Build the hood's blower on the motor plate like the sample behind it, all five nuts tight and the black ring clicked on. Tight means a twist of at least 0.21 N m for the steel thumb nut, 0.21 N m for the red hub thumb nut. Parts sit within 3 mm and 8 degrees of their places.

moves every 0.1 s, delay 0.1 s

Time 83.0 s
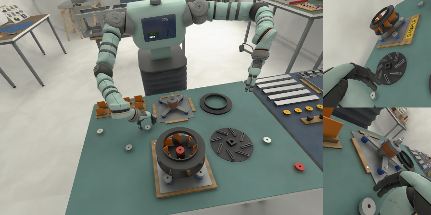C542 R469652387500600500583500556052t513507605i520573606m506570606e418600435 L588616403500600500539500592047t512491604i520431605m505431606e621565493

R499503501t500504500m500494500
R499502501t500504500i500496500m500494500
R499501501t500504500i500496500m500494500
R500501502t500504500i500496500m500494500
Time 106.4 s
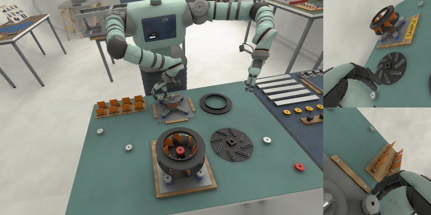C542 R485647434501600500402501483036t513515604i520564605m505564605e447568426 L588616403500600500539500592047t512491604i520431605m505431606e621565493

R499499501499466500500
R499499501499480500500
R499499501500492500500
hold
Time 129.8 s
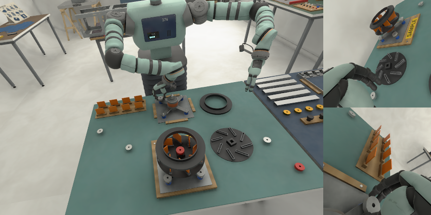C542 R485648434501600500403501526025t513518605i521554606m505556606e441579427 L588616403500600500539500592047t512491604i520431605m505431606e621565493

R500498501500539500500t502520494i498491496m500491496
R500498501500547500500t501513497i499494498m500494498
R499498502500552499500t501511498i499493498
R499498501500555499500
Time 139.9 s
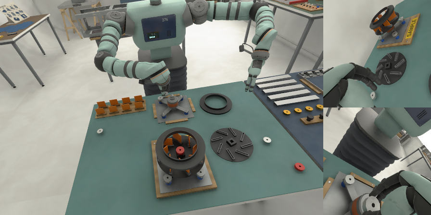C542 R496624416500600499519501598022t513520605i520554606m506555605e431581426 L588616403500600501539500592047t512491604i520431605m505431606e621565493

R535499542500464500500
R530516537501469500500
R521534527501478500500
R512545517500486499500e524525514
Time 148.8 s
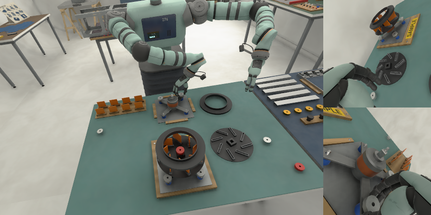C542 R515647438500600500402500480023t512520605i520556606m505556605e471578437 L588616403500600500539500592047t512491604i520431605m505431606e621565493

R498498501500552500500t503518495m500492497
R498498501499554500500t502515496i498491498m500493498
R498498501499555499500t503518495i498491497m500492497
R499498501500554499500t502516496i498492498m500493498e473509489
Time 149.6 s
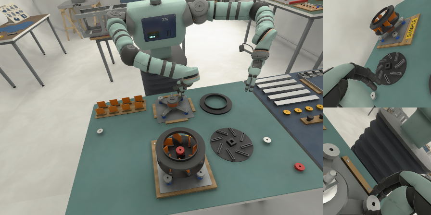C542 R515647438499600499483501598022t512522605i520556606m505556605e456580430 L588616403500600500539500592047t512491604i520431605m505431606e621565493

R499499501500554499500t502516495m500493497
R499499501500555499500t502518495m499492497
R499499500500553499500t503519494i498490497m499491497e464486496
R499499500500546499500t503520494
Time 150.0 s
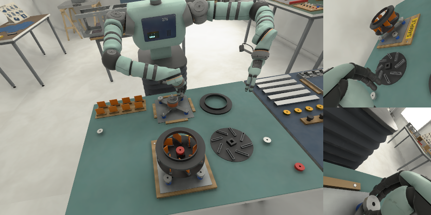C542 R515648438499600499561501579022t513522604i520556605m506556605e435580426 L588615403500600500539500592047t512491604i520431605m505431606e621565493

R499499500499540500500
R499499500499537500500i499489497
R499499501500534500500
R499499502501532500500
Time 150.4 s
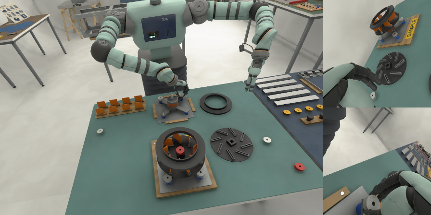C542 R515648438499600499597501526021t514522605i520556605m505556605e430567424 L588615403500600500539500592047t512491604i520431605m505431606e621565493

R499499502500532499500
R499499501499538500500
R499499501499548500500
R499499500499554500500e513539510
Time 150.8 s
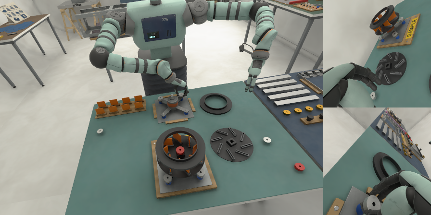C542 R515648438499600501597501475021t513522604i521555605m505556605e425579426 L588616403500600501539500592047t512491604i520431605m505431606e621565493

R499499500499556500500
R499499500499556500500e535532512
R499499501499555500500t500519494m500490496
R499499501499547501500e537523514
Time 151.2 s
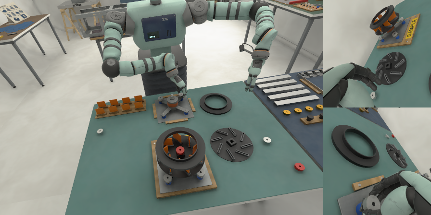C542 R515648438500600501547501412021t514522605i521555605m505556605e434594431 L588616403500600500539500592047t512491604i520431605m505431606e621565493

R499498501499535501500
R499498501499521501500t500517495i498491497m500492497
Rt501514496i498493498m500493497
hold
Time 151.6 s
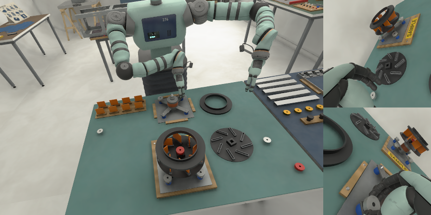C542 R515648438500600500495500400021t513522605i521555605m506556605e446601436 L588616403500600500539500592047t512491604i520431605m505431606e621565493

Rt502515496
Rt501517495i498492497
R498498501t500508498i499496499m500496499
Rt499500500i501500500m500500501
R497498501500499500500t500499500i500501500m500501500
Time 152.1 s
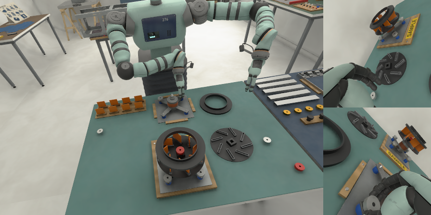C542 R515648438500600500494500400022t513522605i520555605m506556605e446601436 L588616403500600500539500592047t512491604i520431605m505431606e621565493

R498498501500498499500t500498500i500502500m500502500
R498499501500495499500t500498500i499502500m500502499
R498499501500492500500t500497500i500503500m500503500
R499499501500482500500t500494500i500507500m500505500
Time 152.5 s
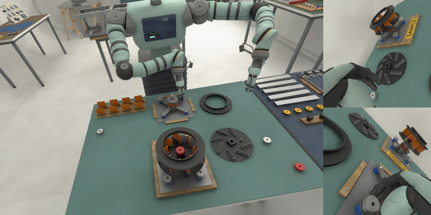C542 R515647438500600500498500400027t513519605i521558606m506558605e445601436 L588616403500600500539500592047t512491604i520431605m505431606e621565493

R500498501501469500500t500496500i500506500
R499498501501458500500t500498500i499504500e469480487
R499499501500452500500
R499499501500449500500m499501500e467470488
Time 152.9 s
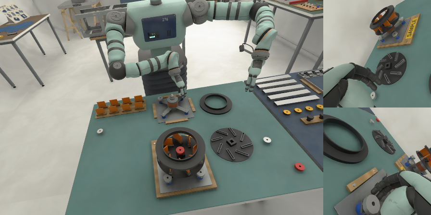C542 R515648438499600501539501408036t513514605i521564606m506563606e436597432 L588616403500600500539500592047t512491604i520431605m505431606e621565493

R499498501500448499500
R499498501501448499500
R499498502501448500500e496454488
R499497501501455499500
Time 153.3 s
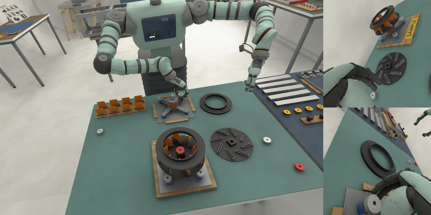C542 R515648438499600500593501462037t513515605i520564606m505564606e424584428 L588616403500600500539500592047t512491604i520431605m505431606e621565493

R500497500502466499500e521451491
R499498500501472500500
R499498498500475500500e518478498
R500498498499468500500e498523502
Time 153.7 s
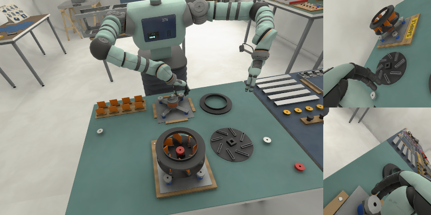C542 R514648439499600500598501518037t513515605i520564606m505564606e432563424 L588616403500600501539500592047t512491604i520431605m505431606e621565493

R499498502500456500500
R498498502501449500500
R499498502501448499500
R500498502501449500500
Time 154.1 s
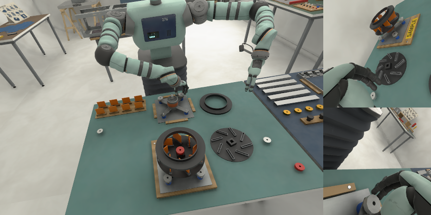C542 R514648438499600499570501571037t513515605i520564606m505564606e434576425 L588615403500600500539500592047t512491604i520431605m505431606e621565493

R500499502500449500500e545504506
R500499502499448500500
R499498501499448501500
R498498501499449501500
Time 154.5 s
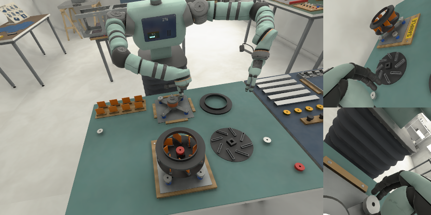C542 R515648438501600500500500600037t513515605i520564606m505564606e451579429 L588616403500600500539500592047t512491604i520431605m505431606e621565493

R499499501499449500500
R499499500498448500500e534495514
R499498500498448501500
R499498501498449501500
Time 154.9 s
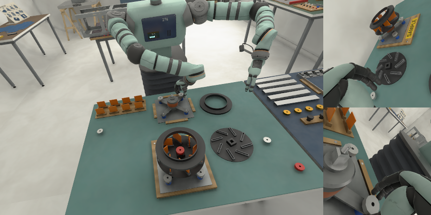C542 R515648438501600501430500571037t513515605i520564606m505564606e466579435 L588616403500600500539500592047t512491604i520431605m505431606e621565493

R498499501498449500500
R498499500499449500500
R499499500499449500500e499501500
R499498501499457500500
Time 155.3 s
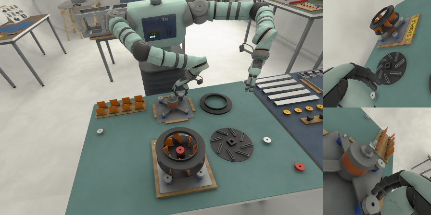C542 R515648438500600501400500502037t513515605i520564606m505564606e470579437 L588616403500600500539500592047t512491604i520431605m505431606e621565493

R499498501499468500500
R499499501499482500500
R499499501500493500500
hold
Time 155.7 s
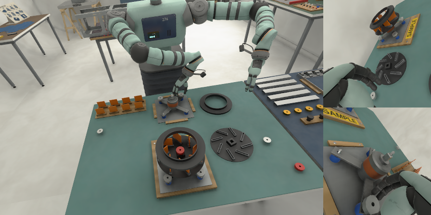C542 R515647438500600500412500453037t513515605i520564606m505564606e468580436 L588616403500600500539500592047t512491604i520431605m505431606e621565493

hold
Rt500505500i500495500m500495500
Rt500506500i500494500m500494500
R499498500500502500500i500494500
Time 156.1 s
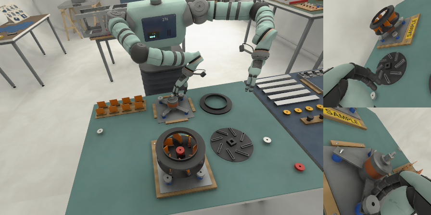C542 R515648438500600501412500452033t513516605i520562606m505562606e468580436 L588616403500600500539500592047t512491604i520431605m505431606e621565493

Rt500505500i500494500m500494500
R499499501499504500500t500505500i500494500m500494500
R499499501499507500500t500501500i500498500m500499500
R499499501500512500500t501508498i499496498m500497498
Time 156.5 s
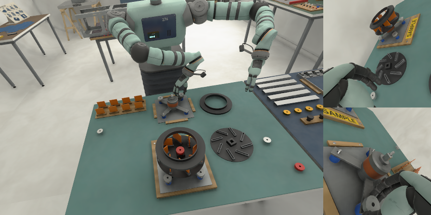C542 R515647438500600500410500457024t513520605i520557606m505557606e469580436 L588616403500600500539500592047t512491604i520431605m505431606e621565493

R500499501500518499500t502515496i499493498m500494497
R499498501500528499500t502518495i499492498m500493497
R499498501500539500500t503513496i499493498m500494498
R499498500500547500500t503515496i499492498
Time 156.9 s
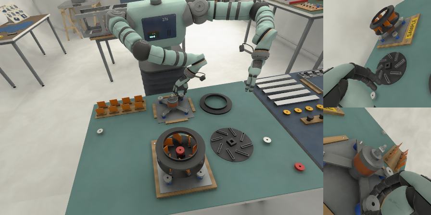C542 R515648438500600500400500490022t512522604i520556606m505556605e471578437 L588616403500600500539500592047t512491604i520431605m505431606e621565493

R499498500500552500500t503516495i498491497m500493497e496505499
R498498500500554500500t504518495i498490497m500492497
R498498500500554499500
R498498501500555499500
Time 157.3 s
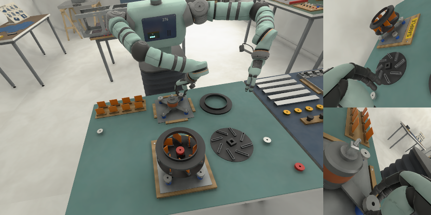C542 R515648438500600500423500563021t511522604i520556605m505556605e469578436 L588616403500600500539500592047t512491604i520431605m505431606e621565493

R498498501500555500500
R498498501500554500500
R498498501500554499500
R498498501500555499500
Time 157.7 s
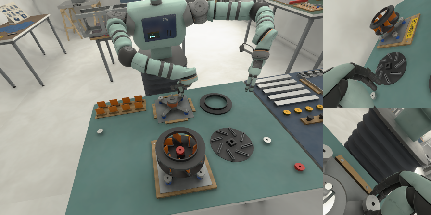C542 R515648438499600499494501600021t512522604i520556605m505556605e455580430 L588616403500600500539500592047t512491604i520431605m505431606e621565493

R498498501500555499500e453499493
R498499501500554499500
R498499501500553499500
R498498501500546499500e478478496
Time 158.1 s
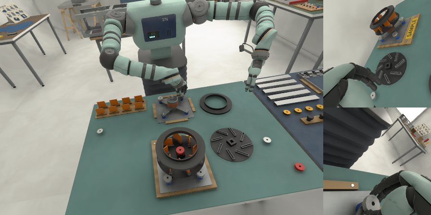C542 R515648438499600499570501572021t512522604i520556605m505556605e435579426 L588615403500600500539500592047t512491604i520431605m505431606e621565493

R498498501500538499500
R498499501500535499500
R498499502500532500500
R498498503500530500500
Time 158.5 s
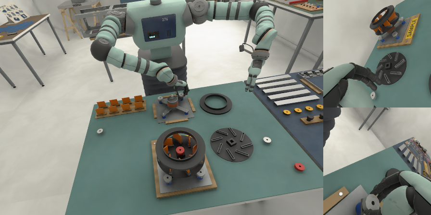C542 R515648438499600500598501522021t513523604i520557605m505555605e430567424 L588616403500600500539500592047t512491604i520431605m505431606e621565493

R499498503500531499500
R499499503500535499500
R499499502500545500500
R499498502499552500500e510539509
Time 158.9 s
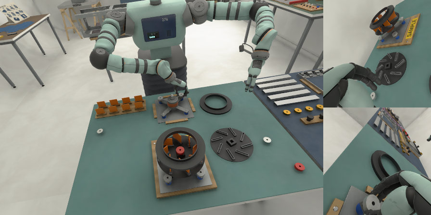C542 R515648438499600501596501471021t512523604i520557605m505556605e425578426 L588616403500600501539500592047t512491604i520431605m505431606e621565493

R499498502499555500500
R500499502499555500500
R499499501499555500500e538531514
R499498501499550500500
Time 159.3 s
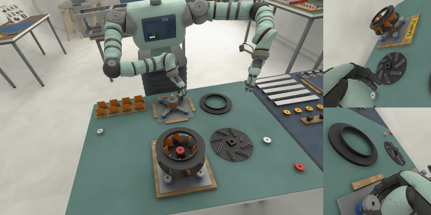C542 R515648438500600501544501410021t512522605i520556605m505555605e433594431 L588615403500600500539500592047t512491604i520431605m505431606e621565493

R500498502499538501500
R500498501499525501500t504518494i499490497m500494498
R500498501500512501500
hold
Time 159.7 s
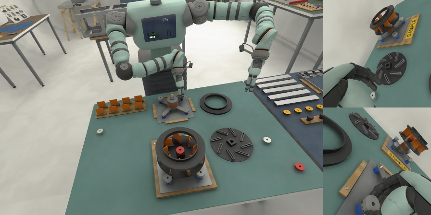C542 R515648438500600500495500400021t512522605i520556605m505555605e445602436 L588616403500600500539500592047t512491604i520431605m505431606e621565493

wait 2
Rt503511497i499494499m500496499
Rt501502500i500499500m500499500
R500498502500498500500t500499500i500501500m500501500
R500498502500497500500t500499500i500502500m500502500
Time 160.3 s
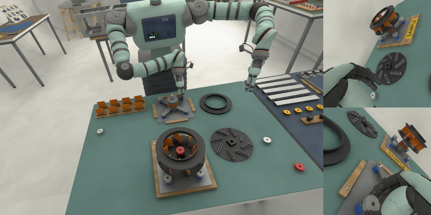C542 R515648438500600500494500400022t512521604i520556605m505556605e446602436 L588616403500600500539500592047t512491604i520431605m505431606e621565493

R499498502500494500500t500498500i500502500m500502500
R499498502500488500500t501498500i500503500m500502500
R499499502500476501500t501494500i500506500m500506500e482491493
R499499501500464501500t501495500i500505500m500507500
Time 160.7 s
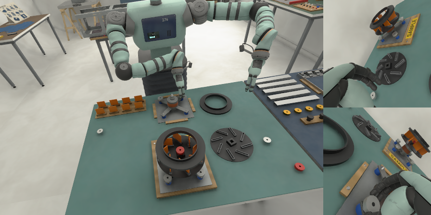C542 R515648438500600500504500400027t512519605i521559606m505559605e444602436 L588616403500600500539500592047t512491604i520431605m505431606e621565493

R498499501501455500500t501497500
R498499501501449500500m500501500e464472486
R499498501500447499500
R499498501501446500500i499500500
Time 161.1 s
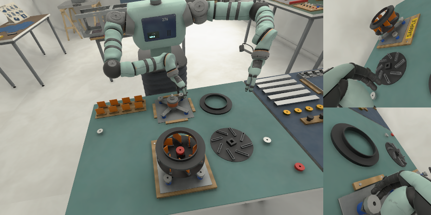C542 R515648438499600500563501422037t513515605i521564606m505565605e431593430 L588616403500600500539500592047t512491604i520431605m505431606e621565493

R499498501501446500500e489456488
R499498501501449499500
R499497500501459499500e519446490
R499497499501469499500
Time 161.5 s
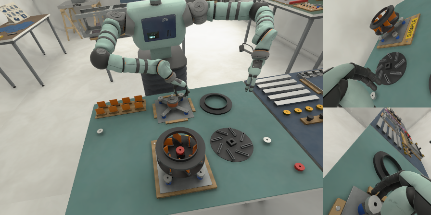C542 R515648439499600499600501491036t513515605i520564606m505564605e426575425 L588616403500600500539500592047t512491604i520431605m505431606e621565493

R499497499501475500500e524468498
R500498498500476500500
R499499501500466501500
R498499502500454500500
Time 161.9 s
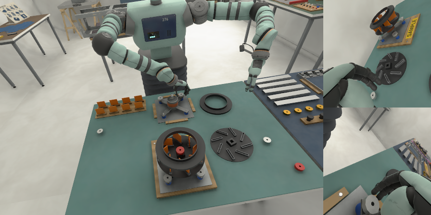C542 R515648438499600499595501533036t513515605i520564606m505564605e433563424 L588616403500600500539500592047t512491604i520431605m505431606e621565493

R498498502501447499500
R500498502501446500500
R501498502500447500500
R500498502500447500500e547502508
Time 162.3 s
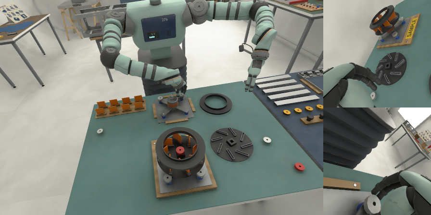C542 R515648438500600500547500588036t513515605i520564606m505564605e439579426 L588616403500600501539500592047t512491604i520431605m505431606e621565493

R499498502499447500500
R498499501499447500500
R498499500499446501500
R499499500498446501500e538495515
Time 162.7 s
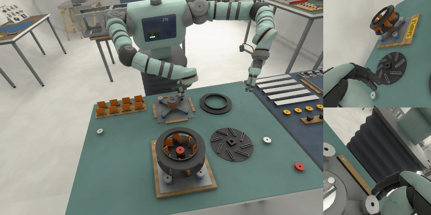C542 R515648438501600501470499595036t513515605i520564606m505564605e458580431 L588616403500600500539500592047t512491604i520431605m505431606e621565493

R499498501498447500500
R499498501498447500500
R498498500498447500500
R498499500498448501500
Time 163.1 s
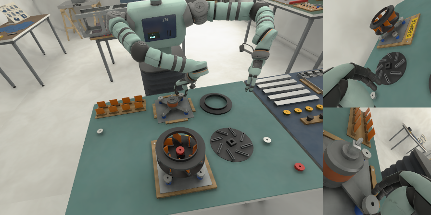C542 R515648438501600501410500544036t513515605i520564606m505564605e470578436 L588616403500600500539500592047t512491604i520431605m505431606e621565493

R499499501499457501500e504499503
R499499501499469500500
R499498501499482500500
hold
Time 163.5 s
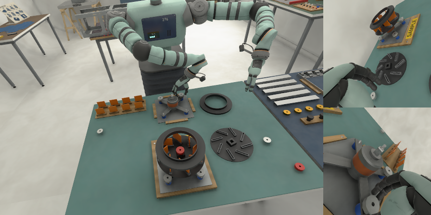C542 R515648438500600500402500481036t513515605i520564606m505564605e471578437 L588615403500600500539500592047t512491604i520431605m505431606e621565493

hold
Rt500502500i500498500m500498500
R499499501t500505500i500494500m500495500
R499499501500501499500t500505500m500495500
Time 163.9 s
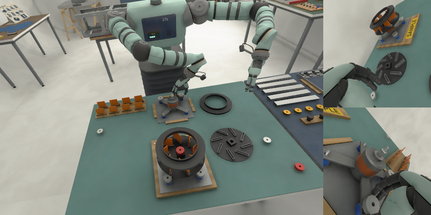C542 R515648438500600500403500475035t513516605i520563606m505563605e470579437 L588616403500600500539500592047t512491604i520431605m505431606e621565493

R499499501500502499500t500505500i500494500m500495500
R499498501500504500500t500504500i500494500m500495500
R499498501500507500500t500504500i500499500m500495500
R499499501500512500500t500503499i500497499m500498499
